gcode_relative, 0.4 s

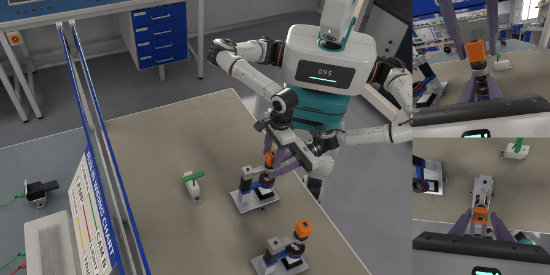R 490 -124 219, 0 0 -100, -79 -61 0, 58. L 492 -123 142, 61 -75 -27, -77 -63 0, 29. Base. Camera 1295 -134 1135, -66 -19 -73, -28 96 1

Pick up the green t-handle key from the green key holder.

T1 G91 G1 X0.7 Y-2.1 Z38.0 A0.0 B0.0 C5.0 S58.1
T2 G91 G1 X0.0 Y0.0 Z0.0 A0.0 B0.0 C0.0 S0.2
